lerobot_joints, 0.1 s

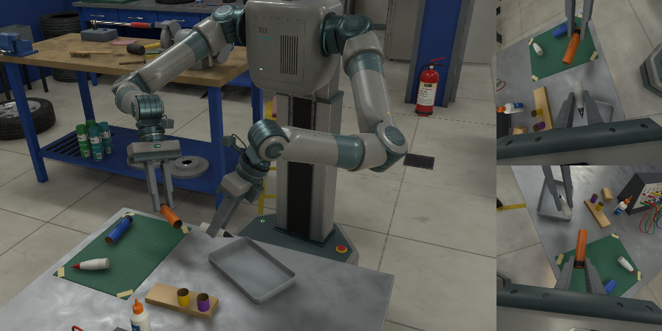R joints 65 22 -67 89 -121 67 -8, 739 16 83, 38 44 -81, 89 -41 19, 24. L joints 57 33 -45 83 -110 84 -54, 746 191 83, 24 -41 -88, -97 -6 -23, 23. Torso joints 686. Camera 1409 735 704, -73 -50 -47, -55 83 -2
{"right_j1.pos": 65.1, "right_j2.pos": 22.0, "right_j3.pos": -67.1, "right_j4.pos": 89.4, "right_j5.pos": -120.6, "right_j6.pos": 66.7, "right_j7.pos": -7.9, "right_grip.pos": 19, "left_j1.pos": 57.2, "left_j2.pos": 32.7, "left_j3.pos": -44.6, "left_j4.pos": 83.2, "left_j5.pos": -110.2, "left_j6.pos": 84.0, "left_j7.pos": -54.0, "left_grip.pos": 18, "t1.pos": 685.9}

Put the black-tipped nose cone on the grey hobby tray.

{"right_j1.pos": 63.7, "right_j2.pos": 20.7, "right_j3.pos": -66.6, "right_j4.pos": 91.4, "right_j5.pos": -127.9, "right_j6.pos": 69.7, "right_j7.pos": 6.9, "right_grip.pos": 17, "left_j1.pos": 56.8, "left_j2.pos": 33.8, "left_j3.pos": -44.0, "left_j4.pos": 81.9, "left_j5.pos": -109.8, "left_j6.pos": 84.8, "left_j7.pos": -50.5, "left_grip.pos": 10, "t1.pos": 685.9}
